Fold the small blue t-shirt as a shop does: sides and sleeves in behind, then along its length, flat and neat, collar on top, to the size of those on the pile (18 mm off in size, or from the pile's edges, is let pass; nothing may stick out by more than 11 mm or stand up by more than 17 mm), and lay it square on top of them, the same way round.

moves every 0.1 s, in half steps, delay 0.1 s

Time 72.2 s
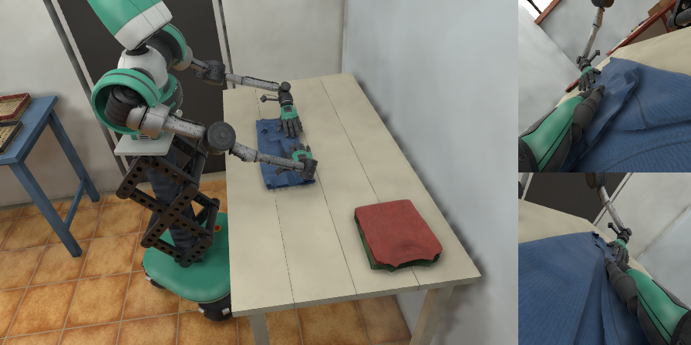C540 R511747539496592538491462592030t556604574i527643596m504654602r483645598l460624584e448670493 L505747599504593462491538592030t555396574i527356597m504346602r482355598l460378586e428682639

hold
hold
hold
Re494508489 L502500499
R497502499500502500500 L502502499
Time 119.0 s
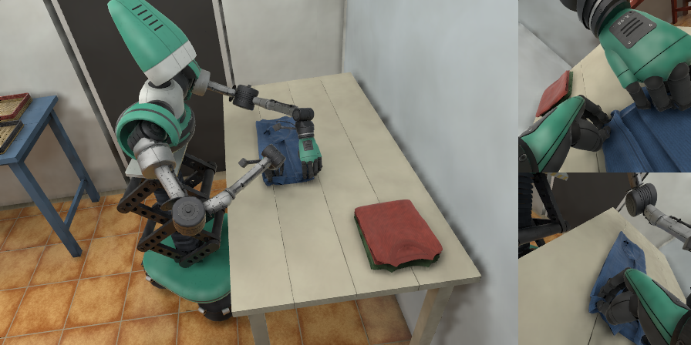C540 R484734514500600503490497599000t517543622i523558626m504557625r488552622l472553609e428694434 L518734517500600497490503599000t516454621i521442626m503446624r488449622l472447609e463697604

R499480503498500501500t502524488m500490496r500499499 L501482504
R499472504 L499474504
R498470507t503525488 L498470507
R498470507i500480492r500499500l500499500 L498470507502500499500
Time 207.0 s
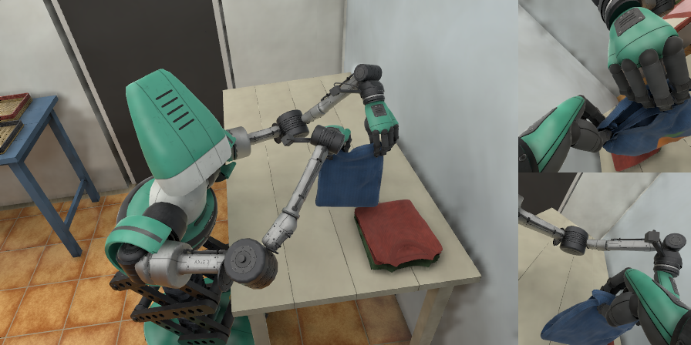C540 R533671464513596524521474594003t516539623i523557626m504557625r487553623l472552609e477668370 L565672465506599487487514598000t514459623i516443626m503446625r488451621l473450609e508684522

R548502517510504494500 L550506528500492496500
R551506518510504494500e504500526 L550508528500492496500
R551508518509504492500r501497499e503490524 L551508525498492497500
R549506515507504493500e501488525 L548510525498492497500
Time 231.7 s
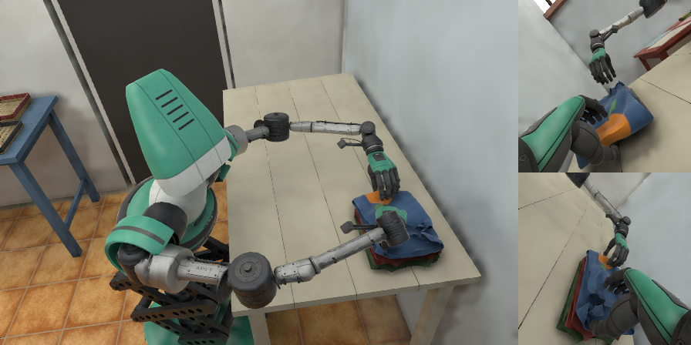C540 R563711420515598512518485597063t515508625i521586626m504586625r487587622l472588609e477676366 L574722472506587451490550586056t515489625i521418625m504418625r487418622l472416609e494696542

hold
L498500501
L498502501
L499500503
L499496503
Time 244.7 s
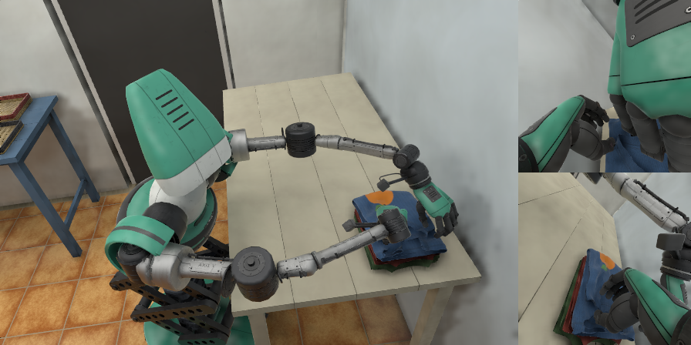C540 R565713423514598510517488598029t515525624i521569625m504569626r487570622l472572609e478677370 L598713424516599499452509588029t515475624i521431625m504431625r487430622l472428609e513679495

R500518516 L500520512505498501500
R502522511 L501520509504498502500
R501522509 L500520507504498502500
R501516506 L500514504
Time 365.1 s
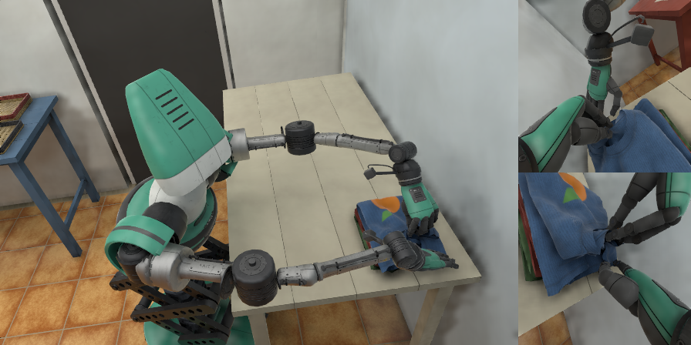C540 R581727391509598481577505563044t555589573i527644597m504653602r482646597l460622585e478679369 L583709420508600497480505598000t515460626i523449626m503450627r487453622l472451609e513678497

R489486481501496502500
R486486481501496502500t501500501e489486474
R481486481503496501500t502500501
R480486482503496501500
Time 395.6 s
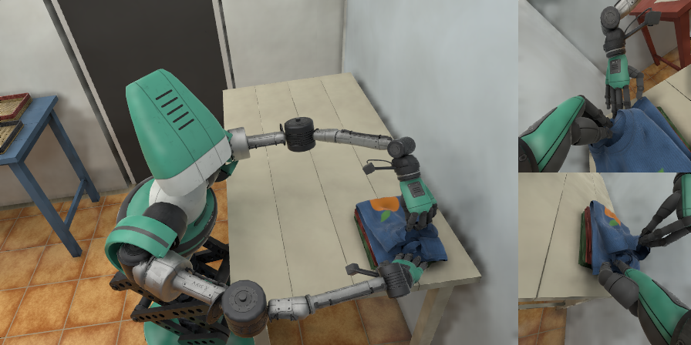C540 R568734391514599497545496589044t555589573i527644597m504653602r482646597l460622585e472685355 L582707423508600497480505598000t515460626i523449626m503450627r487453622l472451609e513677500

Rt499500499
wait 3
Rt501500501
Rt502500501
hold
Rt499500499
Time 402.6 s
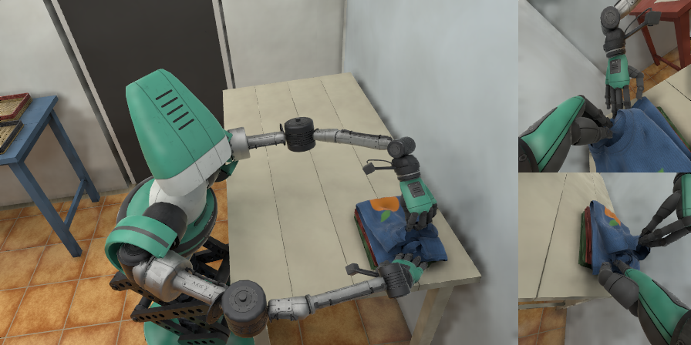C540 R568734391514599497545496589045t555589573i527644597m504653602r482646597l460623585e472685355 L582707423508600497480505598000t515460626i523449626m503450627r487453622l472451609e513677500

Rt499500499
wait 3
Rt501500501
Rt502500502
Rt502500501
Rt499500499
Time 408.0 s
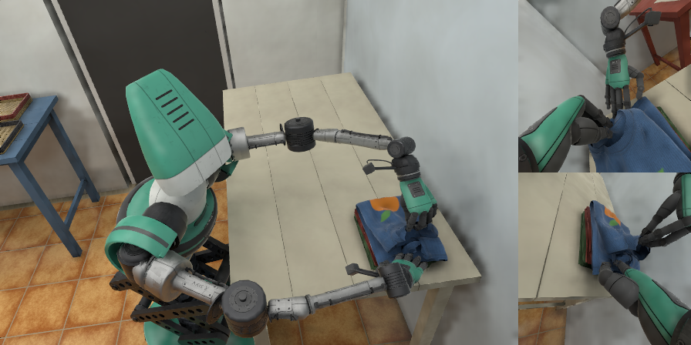C540 R568734391514599497545496589044t554589573i527644597m504653602r482646597l460623585e472685355 L582707423508600497480505598000t515460626i523449626m503450627r487453622l472451609e513677500

Rt502500501
hold
Rt499500499
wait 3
Rt501500501
Rt502500502
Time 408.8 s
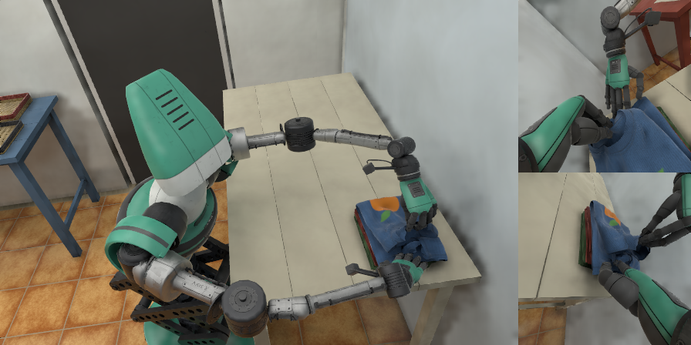C540 R568734391514599497545496589044t554589572i527644597m504653602r482646597l460622585e472685355 L582707423508600497480505598000t515460626i523449626m503450627r487453622l472451609e513677500

Rt502500501
Rt499500499
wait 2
Rt500499500
Rt501500501
Rt502500501
hold
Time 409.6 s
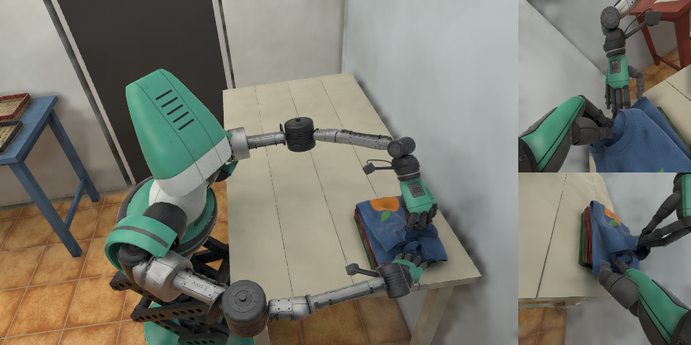C540 R568734391514599497545496589044t555589573i527644597m504653602r482646597l460622585e472685355 L582707423508600497480505598000t515460626i523449626m503450627r487453622l472451609e513677500

Rt499500499
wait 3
Rt501500501
Rt502500502
hold
Rt499500499
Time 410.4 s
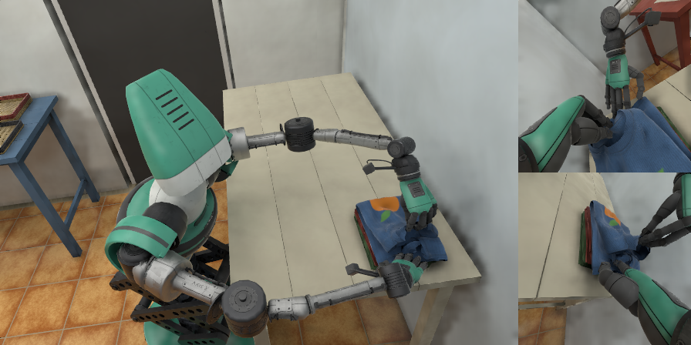C540 R568734391514599497545496589044t556589574i527644597m504653602r482646597l460622585e472685355 L582707423508600497480505598000t515460626i523449626m503450627r487453622l472451609e513677500

hold
Rt498500499
hold
Rt501500501
Rt502500501
hold
Rt499500499
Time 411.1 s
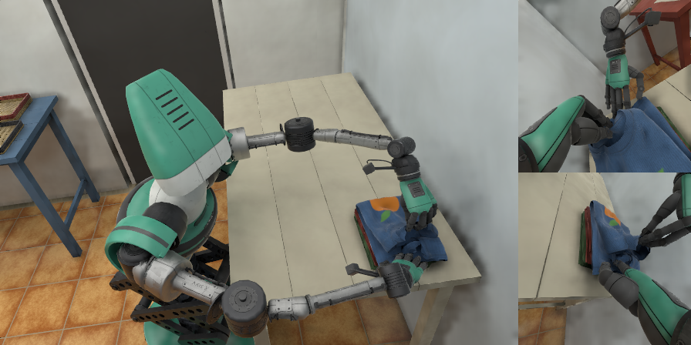C540 R568734391514599497545496589044t555589573i527644597m504653602r482646597l460623585e472685355 L582707423508600497480505598000t515460626i523449626m503450627r487453622l472451609e513677500

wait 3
Rt501500501
Rt502500501
hold
Rt499500499
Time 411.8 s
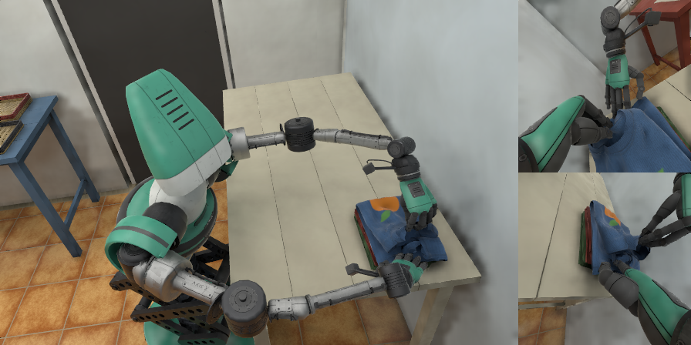C540 R568734391514599497545496589044t554589573i527644597m504653602r482646597l460622585e472685355 L582707423508600497480505598000t515460626i523449626m503450627r487453622l472451609e513677500

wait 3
Rt501500501
Rt502500502
Rt502500501
Rt499500499
hold
hold
Rt500499500
Rt501500501
Rt502500502
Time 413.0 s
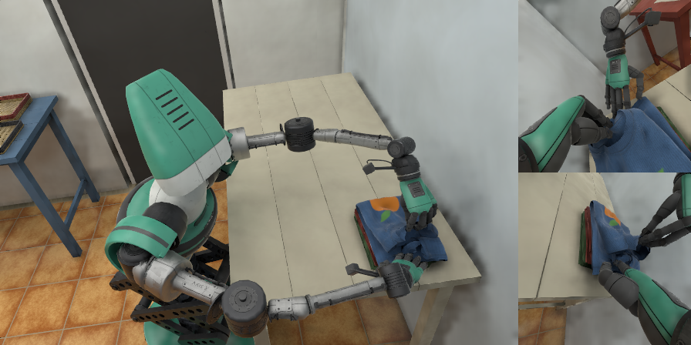C540 R568734391514599497545496589044t554589573i527644597m504653602r482646597l460623585e472685355 L582707423508600497480505598000t515460626i523449626m503450627r487453622l472451609e513677500

hold
Rt499500499
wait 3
R500500500t501500501
R500504500t502500501
R500506500
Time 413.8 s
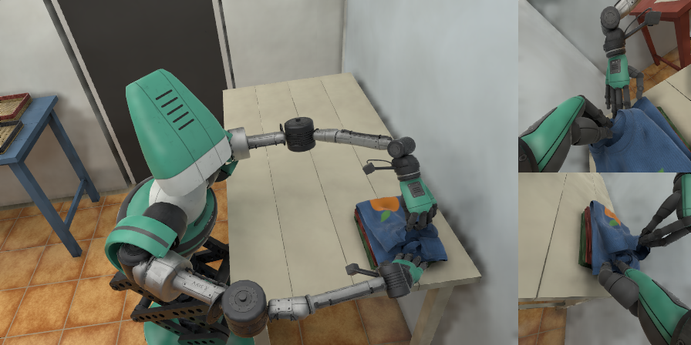C540 R569734391514599497545496589044t555589573i527644597m504653602r482646597l460622585e472685355 L582707423508600497480505598000t515460626i523449626m503450627r487453622l472451609e513677500

R499506498t499500499
R499504498
R498504501
L499500498
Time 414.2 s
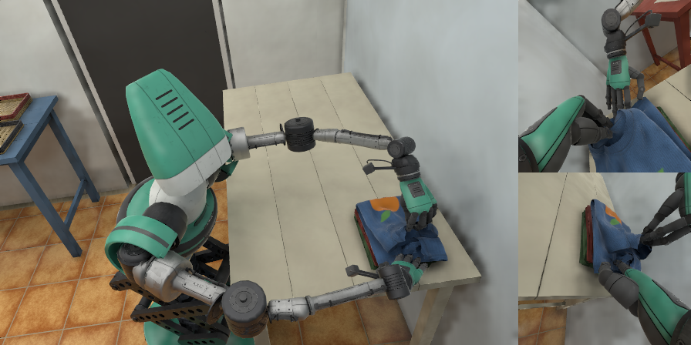C540 R568735391514599497545496589044t555589573i527644596m504653602r482646597l460623585e472686355 L582707423508600497480505598000t515460626i523449626m503450627r487453622l472451609e513677500

R500502500t501500501
Rt502500502 L500502496
L499504494497500499500
Rt499500499 L499506491
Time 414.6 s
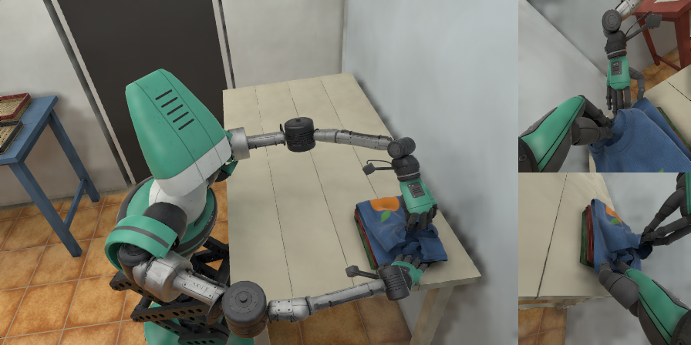C540 R569735391514599497545496589045t555589573i527644596m504653602r482646597l460623585e472686355 L582707423508600497480505598000t515460626i523449626m503450627r487453622l472451609e513677499

L499506491
Rt498500499 L498506489
L498506489499500498500
Rt501500501 L499506491497500499500
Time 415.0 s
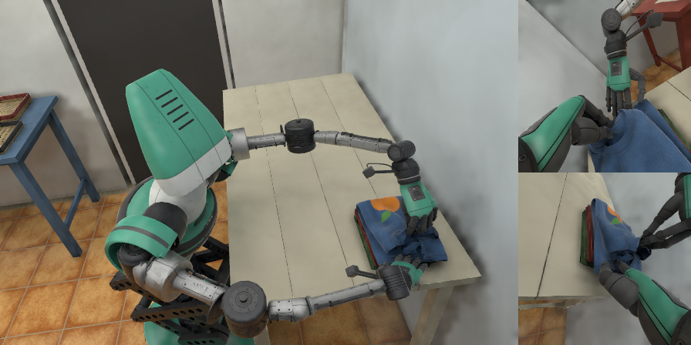C540 R569735391514599497545496589044t554589573i527644596m504653602r482646597l460623585e472686355 L582709421508600495480506598000t515460626i523449626m503450627r487453622l472451609e513678499

Rt502500501 L499506491
L500504488
Rt499500499 L500504488499500498500
L499504491
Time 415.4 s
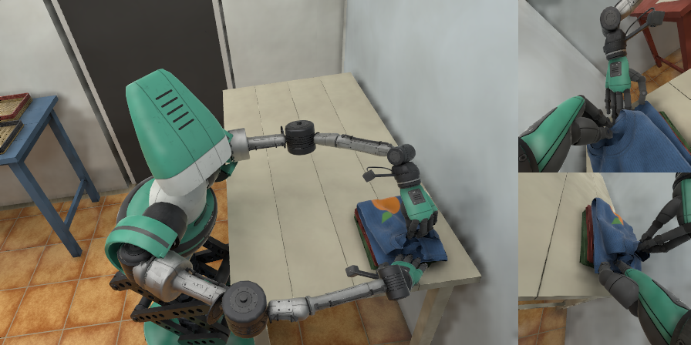C540 R569735391514599497545496589044t556589574i527644596m504653602r482646597l460623585e472686355 L582710419508600494480507598000t515460626i523449626m503450627r487453622l472451609e513679498

L499506491497500499500
L499506491
Rt501500501 L499506491
Rt502500501 L499506491
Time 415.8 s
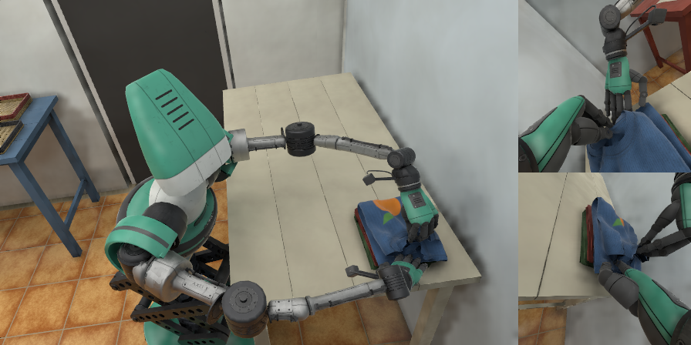C540 R569735391514599497545496589044t554589572i527644596m504653602r482646597l460623585e472686355 L582712417509599493480509598000t515460626i523449626m503450627r487453622l472451609e513680496

L498506489497500499500
Rt499500499 L498506489
L500504493
L501502495
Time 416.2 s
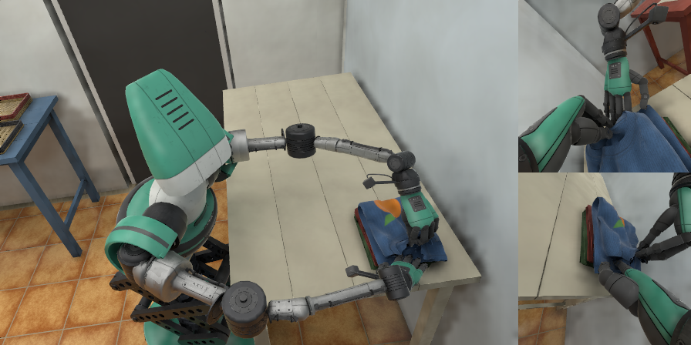C540 R569735391514599497545496589044t556589573i527644596m504653602r482646597l460623585e472686355 L582713415509599492480510597000t515460626i523449626m503450627r487453622l472451609e513681496

L500500496
Rt501500501 L499500498
Rt502500502
Rt502500501
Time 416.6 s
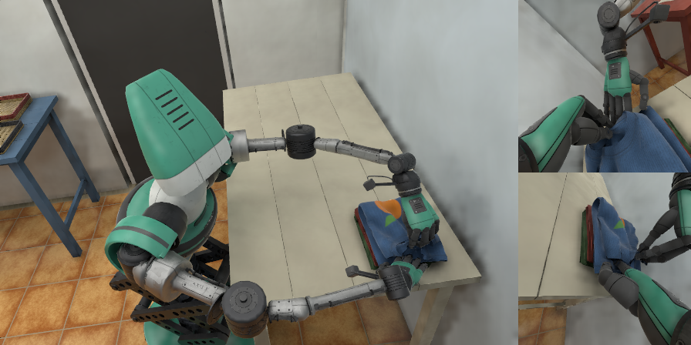C540 R569735391514599497545496589044t554589572i527644596m504653602r482646597l460623585e472686355 L582713414509599492480510597000t515460626i523449626m503450627r487453622l472451609e513681495

Rt499499499
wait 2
L499500498
Rt501500501 L500500496497500499500
L499500494
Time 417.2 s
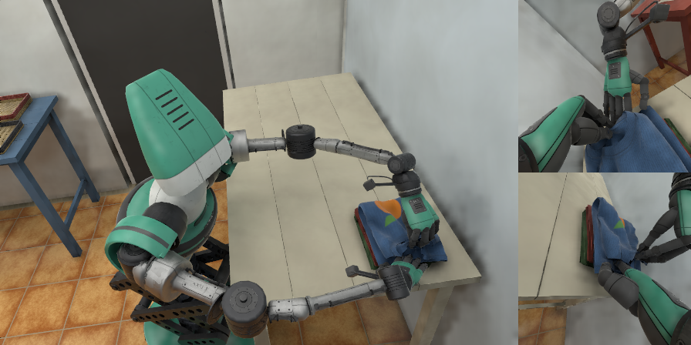C540 R569735391514599497545496589045t554588572i527644596m504653602r482646597l460622585e472686355 L582714414509599492480510597000t515460626i523449626m503450627r487453622l472451609e513681495

L499500494497500499500
Rt499500500 L498500492497500499500
Rt498500499 L499502494497500499500
Rt499500500 L499502494497500499500
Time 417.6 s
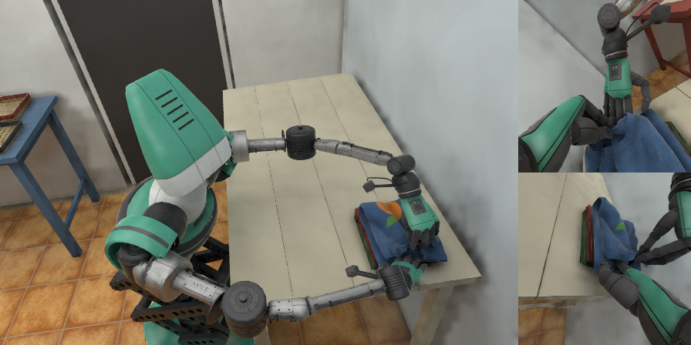C540 R569735391514599497545496589045t555589573i527644596m504653602r482646597l460623585e472686355 L582714412510599489480512597000t515460626i523449626m503450627r487453622l472451609e513682495

R500498500
R498492497t501500501 L498500497
R499486494t502500501 L498500497498500501500
R498480485 L500500496
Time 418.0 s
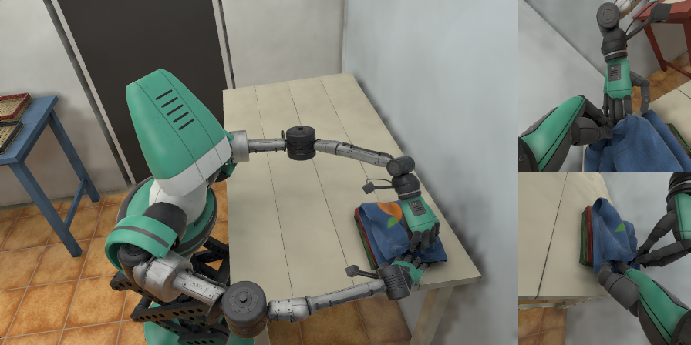C540 R568734391514599497545496589045t554589573i527644596m504653602r482646597l460622585e472686355 L582714411510599488480513597000t515460626i523449626m503450627r487453622l472451609e513682495

R496478479t499500499 L500502496497500499500
R494482471498502501500 L499502494
R494488466497502502500 L499504494
R493490462497502502500e493486488 L500502496
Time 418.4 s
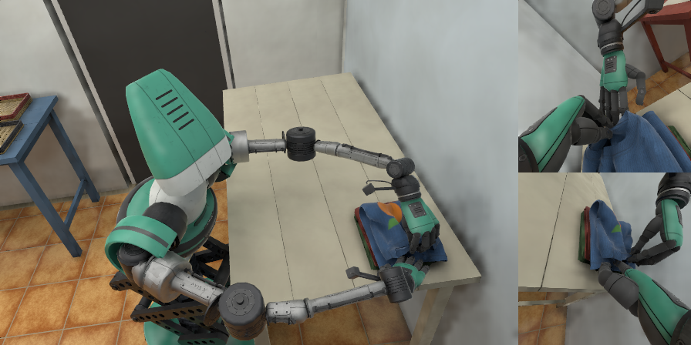C540 R568731386514599496546497589045t554589573i527644597m504653602r482646597l460623585e471685353 L582715410510599487480515597000t515460626i523449626m503450627r487453622l472451609e513683495

R493492462497504502500t501500501 L500504496497500499500
R491490466497504502500t502500501 L498504497
R490490469497504502500 L499506498
R490484471497504502500t499500499 L499506498
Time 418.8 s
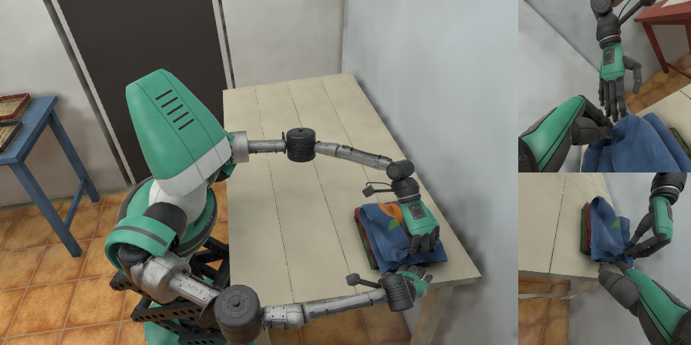C540 R566729378512599494548500588045t555589574i527644597m504653602r482646597l460622585e469682350 L582716409510598486480516597000t515460626i523449626m503450627r487453622l472451609e513684495

R485482476497506502500t498500499 L499508498
R484480477497506502500 L499508498
R483478480497504502500 L500508500
R482476483497504502500t501500501 L500508500497500499500
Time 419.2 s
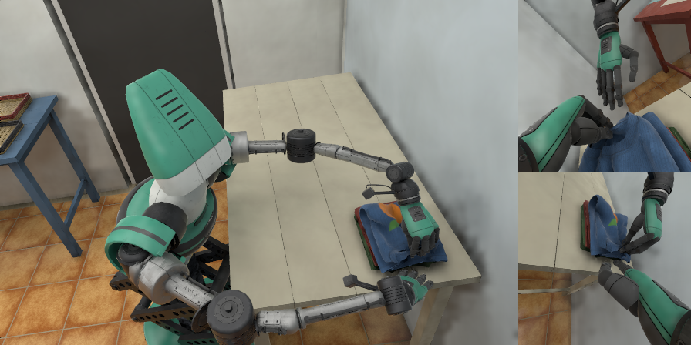C540 R563726373510599491551503586045t554589573i527644597m504653602r482646597l460622585e466680346 L582718409510598486480516597000t515460626i523449626m503450627r487453622l472451609e513684494

R482478485497504502500t502500501 L500508500
R485484491498504501500
R490486492t499500499 L500502500
R495492496
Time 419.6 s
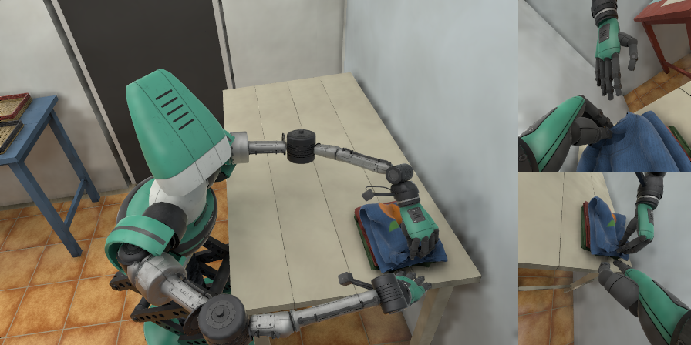C540 R560722370509599489553505584045t555589574i527644597m504653602r482646597l460623585e463678342 L582719409510598485480517596000t515460626i523449626m503450627r487453622l472451609e513686495

hold
hold
Rt501500501
Rt502500502
R495498503498502501500t502500501
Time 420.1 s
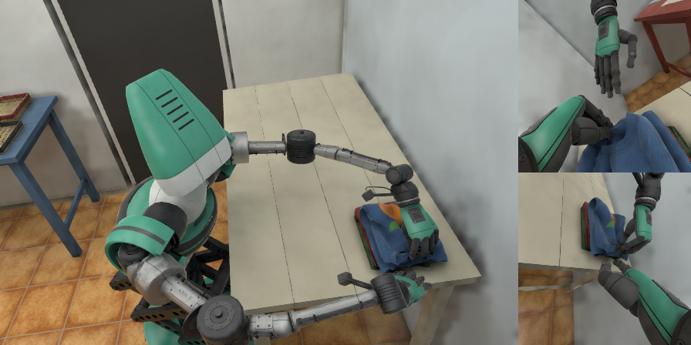C540 R560721369509599489553505584045t554589573i527644597m504653602r482646597l460622585e463678341 L582719409510598485480517596000t515460626i523449626m503450627r487453622l472451609e513686495

R493496507498504501500t499500499
R487490513500508500500t498500499
R481488519503510501500e482486483
R477486523503514501500t500500501
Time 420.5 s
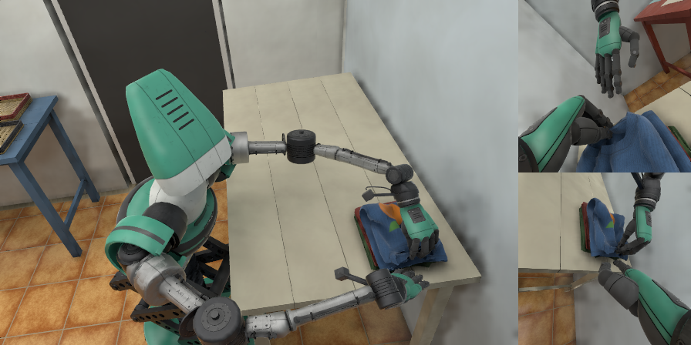C540 R557720372508599488558505582045t554589573i527644597m504653602r482646597l460623585e460676339 L582719409510598485480517596000t515460626i523449626m503450627r487453622l472451609e513686495

R474486527501516502500t501500501
R472490531501518502500t502500501
R473488533501518502500
R475490532502518503500t499500499
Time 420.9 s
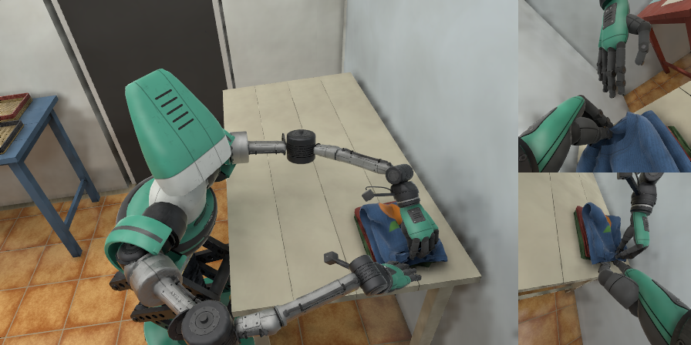C540 R552718377506599488566505575045t555589574i527644597m504653602r482646597l460623585e457674336 L582719409510598485480517596000t515460626i523449626m503450627r487453622l472451609e513686495

R477492535504518502500
R480494536503518501500
R480496536501518502500
R483496538501516502500t501500501e500478504
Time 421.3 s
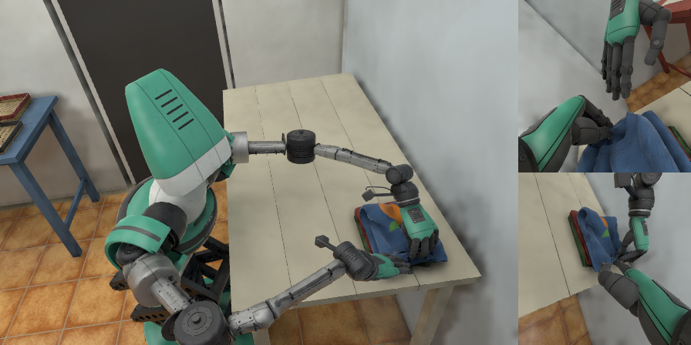C540 R548716384503599489575505565045t554589573i527644597m504653602r482646597l460623585e455671334 L582719409510598485480517596000t515460626i523449626m503450627r487453622l472451609e513686495

R485498540502516503500t502500501
R487500541502516503500
R488502545503516501500t499500499
R489504551503516501500
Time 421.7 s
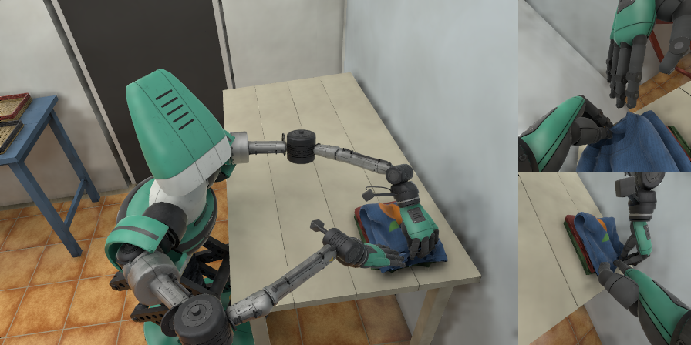C540 R545716393500600490583505556045t555589574i527644597m504653602r482646597l460623585e455667335 L582719409510598485480517596000t515460626i523449626m503450627r487453622l472451609e513686495

R490508553503516501500
R491512550503516501500
R492514545503516501500t501500501
R496516533501514502500t502500501
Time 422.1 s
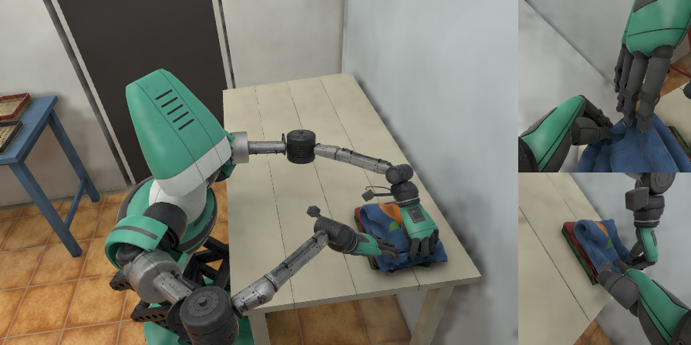C540 R542718403499600492589505546045t554589573i527644597m504653602r482646597l460623585e458666339 L582719409510598485480517596000t515460626i523449626m503450627r487453622l472451609e513686495

R497522523501510502500e510496513
R499536510500506500500t499500499e507500507
R498544504
R498540501
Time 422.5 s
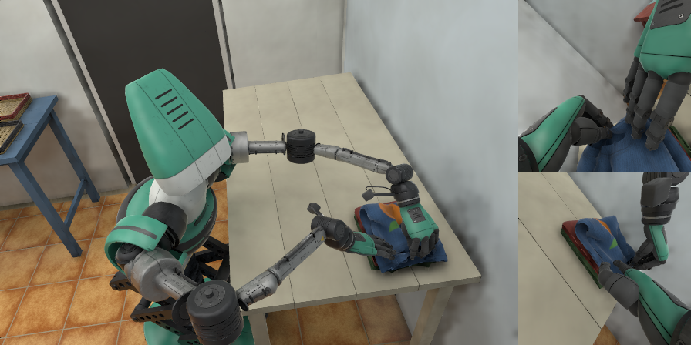C540 R542724407498600493592505540045t555589573i527644597m504653602r482646597l460623585e460665342 L582719409510598485480517596000t515460626i523449626m503450627r487453622l472451609e513686495

R500526500
R497514499t501500501
R495506496t502500501
R493502493
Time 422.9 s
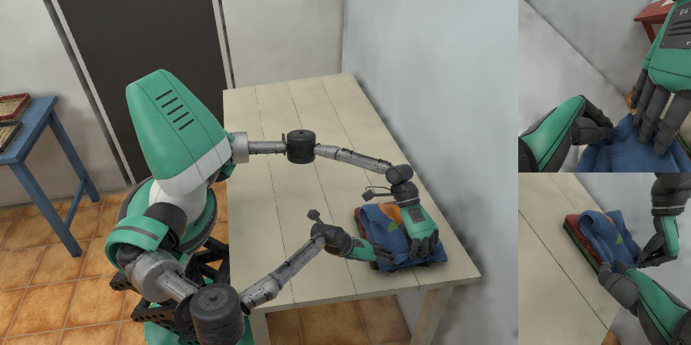C540 R542729407498600493592505540045t554589573i527644597m504654602r482646597l460623585e461668341 L582719409510598485480517596000t515460626i523449626m503450627r487453622l472451609e513686495

R492502491t499500499
R491502489
R491500489
R491500489
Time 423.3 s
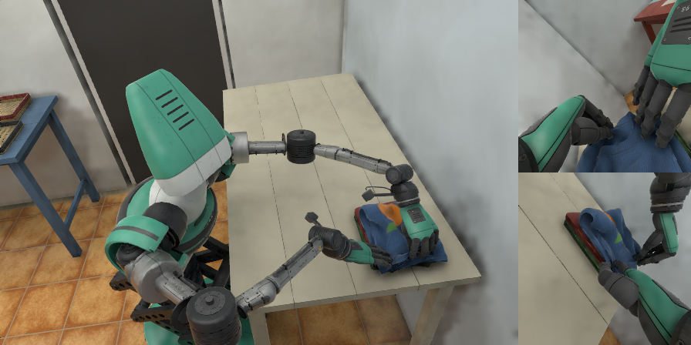C540 R540730405498600493591505540045t554589572i527644597m504654602r482646597l460623585e460668340 L582719409510598485480517596000t515460626i523449626m503450627r487453622l472451609e513686495

R491502489t501500501
R491502489t502500502
R492502491t502500501
R493500493t499500499
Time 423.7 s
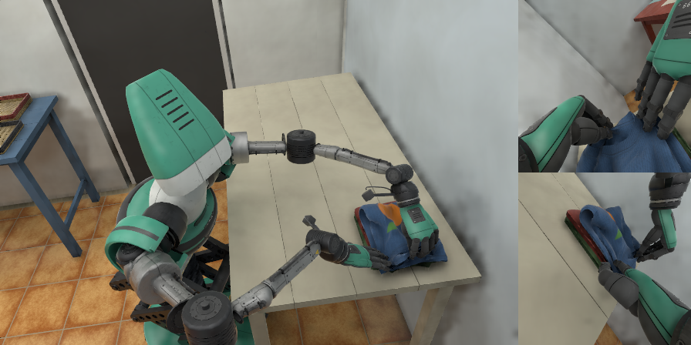C540 R539730403498600493592505540045t555589574i527644597m504654602r482646597l460623585e458668338 L582719409510598485480517596000t515460626i523449626m503450627r487453622l472451609e513686495

R495500496t498500499
R496500498
hold
Rt501500501
